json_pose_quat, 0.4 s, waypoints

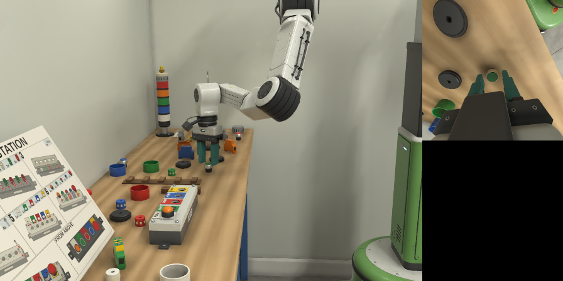R 624 7 41, 0 1 -100, -87 50 1, 42. Base. Camera 435 1451 459, 12 -97 -23, -99 -12 -3
{"arm": {"position": [0.624, 0.007, 0.041], "rotation": [0.000, 0.500, -0.866, -0.003], "gripper": 0.042}, "base": [0.000, 0.000, 0.000]}

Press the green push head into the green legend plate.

{"arm": {"position": [0.624, 0.007, 0.032]}}
